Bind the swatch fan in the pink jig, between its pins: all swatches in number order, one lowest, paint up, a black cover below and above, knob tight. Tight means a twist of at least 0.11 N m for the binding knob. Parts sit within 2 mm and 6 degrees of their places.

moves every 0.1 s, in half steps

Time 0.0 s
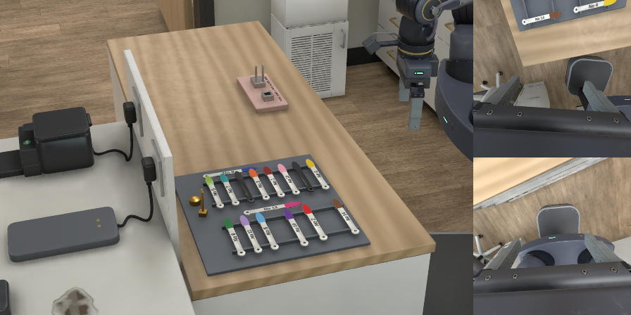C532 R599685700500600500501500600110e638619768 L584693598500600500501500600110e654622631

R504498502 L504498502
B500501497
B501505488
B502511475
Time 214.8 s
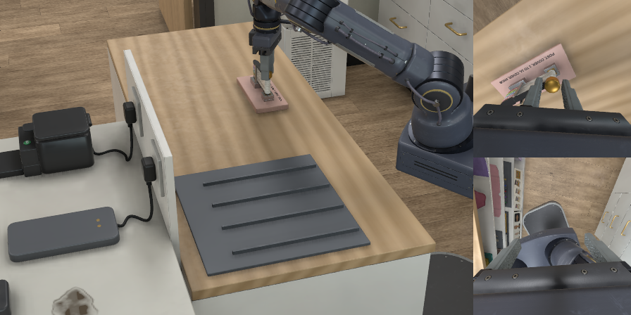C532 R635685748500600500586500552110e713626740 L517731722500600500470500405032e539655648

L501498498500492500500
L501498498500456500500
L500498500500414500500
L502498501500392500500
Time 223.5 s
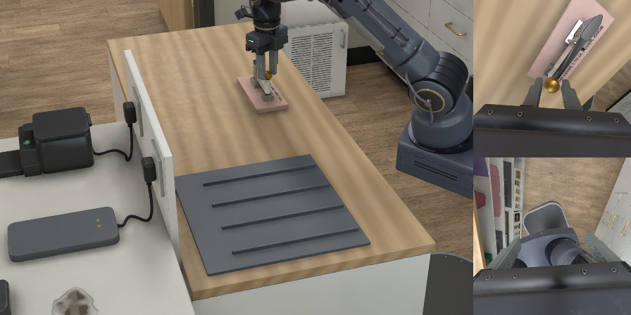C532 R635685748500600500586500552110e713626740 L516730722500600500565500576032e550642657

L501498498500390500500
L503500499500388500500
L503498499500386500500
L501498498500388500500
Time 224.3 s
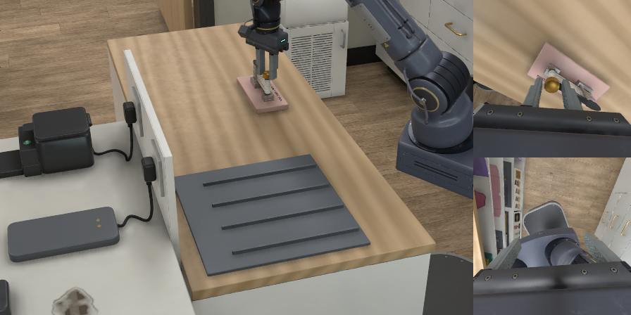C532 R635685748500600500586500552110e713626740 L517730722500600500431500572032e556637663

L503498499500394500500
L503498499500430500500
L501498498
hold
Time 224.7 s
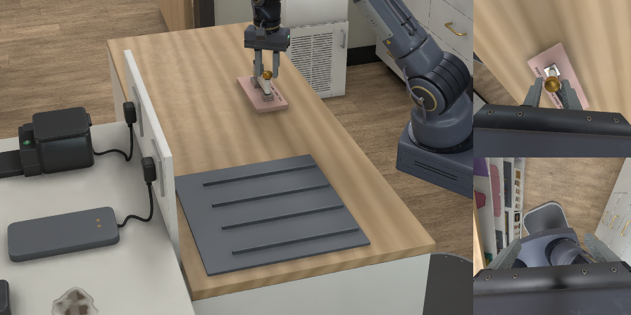C532 R635685748500600500586500552110e713626740 L517730722500600501404500529032e559636666

L501500498500500500483
hold
hold
L501498498
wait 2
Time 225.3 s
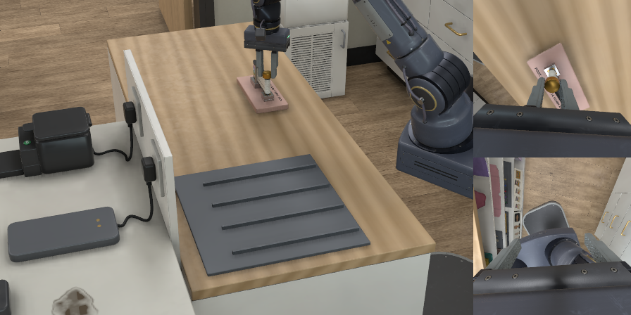C532 R635685748500600500586500552110e713626740 L517731722500600500404500529024e559636666

L501498498499508502500
L501498498499546502500
L501500498500588500500e481512484
L501500498500612500500
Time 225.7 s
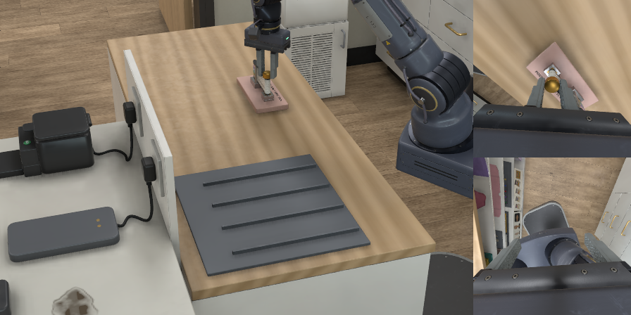C532 R635685748500600500586500552110e713626740 L517731722500600500412500548024e557637664

L501500498500616500500
L501500498500618500500
L501500498500616500500
L501500498500616500500e478516482
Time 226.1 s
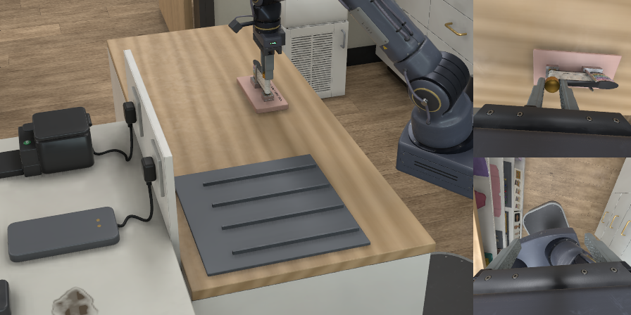C532 R635685748500600500586500552110e713626740 L517731722500600500485500599024e554639660

L501500498500616500500
L501500498500616500500
L501500498500616500500
L503500499500616500500
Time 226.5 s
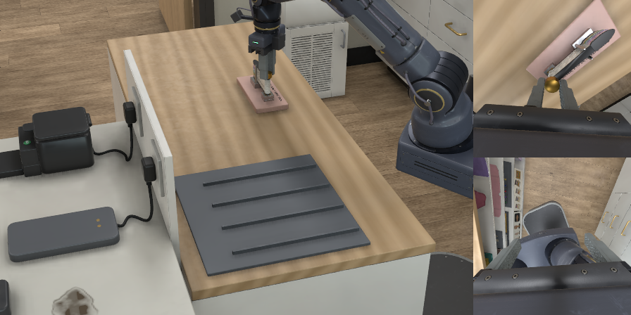C532 R635685748500600500586500552110e713626740 L517731722500600500562500578024e550642657

L501500498500616500500
L501500498500616500500e479522485
L501500498500618500500
L501500498500616500500
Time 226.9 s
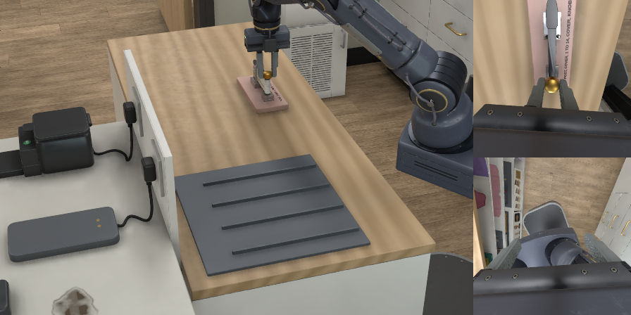C532 R635685748500600500586500552110e713626740 L517731722500600500600500508024e546646654

L503500499500618500500
L503500499500616500500
L503500499500616500500e481522488
L501500498500618500500
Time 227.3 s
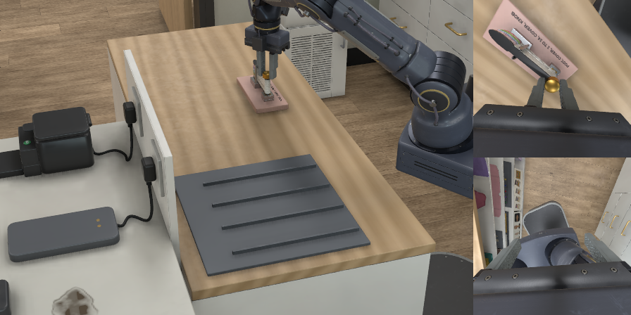C532 R635685748500600500586500552110e713626740 L517731722500600500574500433024e543649651

L501500498500616500500
L501500498500618500500
L503500499500610500500e483524489
L503500499500574500500
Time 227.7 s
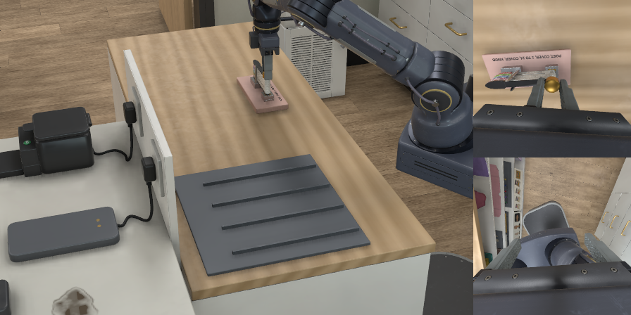C532 R635685748500600500586500552110e713626740 L517731722500600500504500400025e540653649

L503500499500532500500
hold
hold
L501500498500500500512
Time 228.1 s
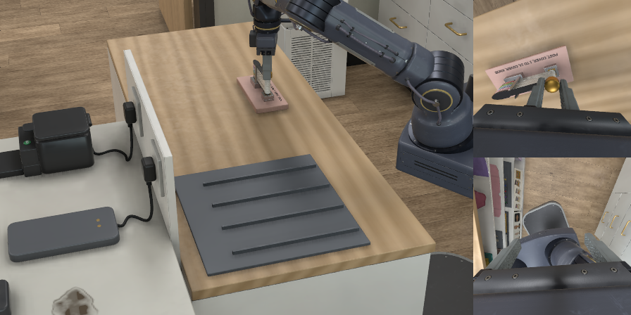C532 R635685748500600500586500552110e713626740 L517731722500600500490500401025e539654649

hold
hold
L502500501
L502496501
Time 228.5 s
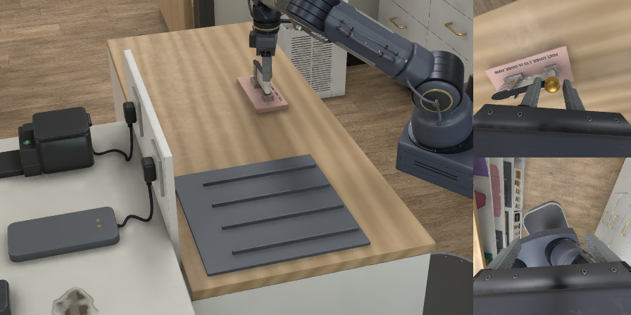C532 R635685748500600500586500552110e713626740 L517731722500600500490500401037e539655649

L503476499
L504452497500500500523
L511428492502498501500
L523420482500492500500
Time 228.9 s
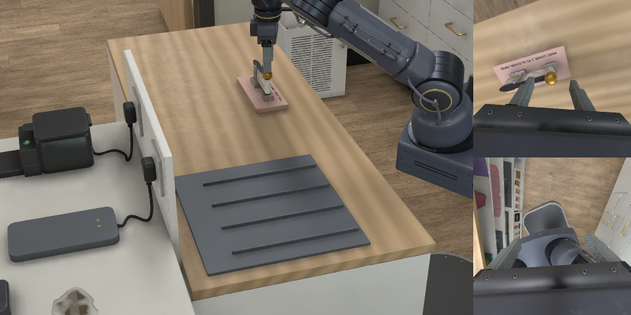C532 R635685748500600500586500552110e713626740 L518721721500600500491500400060e542651648

L538428470500480500500
L550444463500468500500
L556460457500462500500
L560466454500460500500
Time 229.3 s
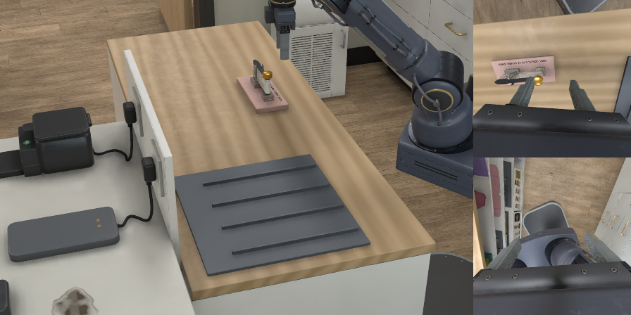C532 R635685748500600500586500552110e713626740 L528710713499600500513500401060e551641640

L560468452500462500500e555458459
L560468454499462497500
L550474460499468497500
L540478471500474500500
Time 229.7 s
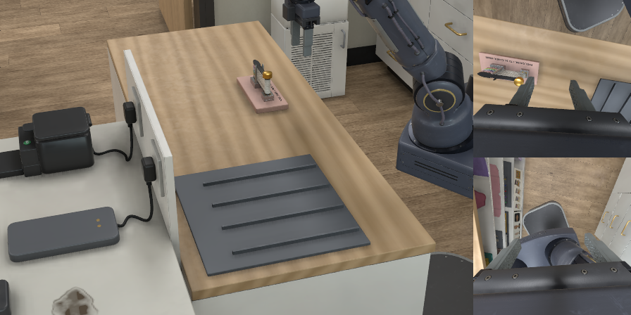C532 R635685748500600499586500552110e713626740 L538704704500600500537500407060e563632632

L523488482500486500500
hold
hold
hold
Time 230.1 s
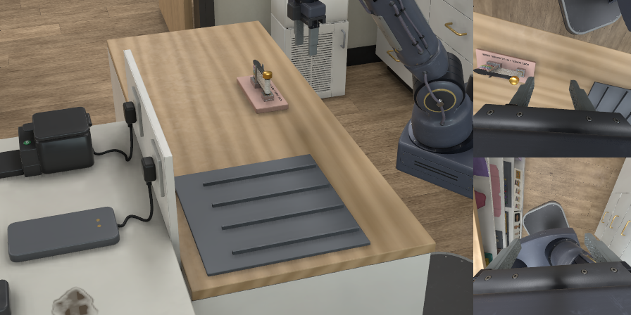C532 R635685748500600500586500552110e713626740 L540704703500600500541500409060e566630631

L503498499
hold
hold
hold
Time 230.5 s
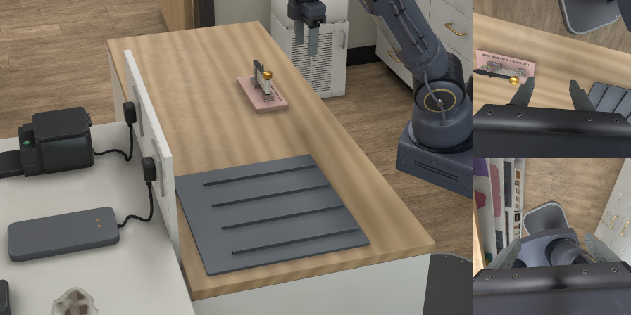C532 R635685748500600500586500552110e713626740 L540703703500600500541500409060e566630631

hold
hold
hold
hold
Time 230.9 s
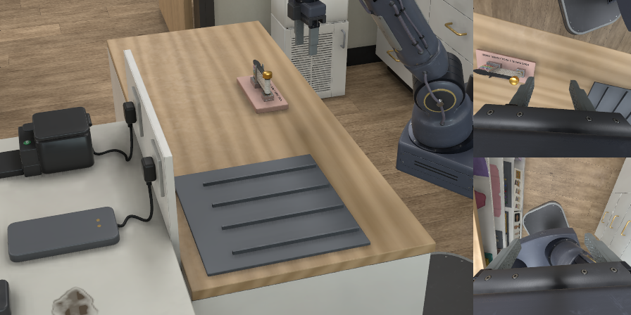C532 R635685748500600500586500552110e713626740 L540703703500600500541500409060e566630631

done
